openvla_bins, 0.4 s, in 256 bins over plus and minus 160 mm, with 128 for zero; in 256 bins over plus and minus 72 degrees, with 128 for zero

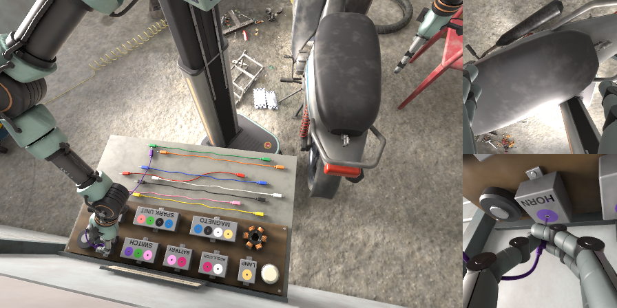R -412 277 759, -45 67 59, 80 59 -7, 0, tips 0 -7 144, 12 -1 143, -12 13 148. L 558 -314 758, 9 39 91, -64 72 -24, 126, tips 0 75 145, 12 -74 147, -12 -74 147. Base. Camera 844, -10 -39 -91

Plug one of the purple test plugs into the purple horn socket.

129 130 134 128 128 128 0 128 128 128 128 128 128 128 128 128 128 128 128 128 128 128 255 128 128 128 128 128 128 128 128 128 128 128 128
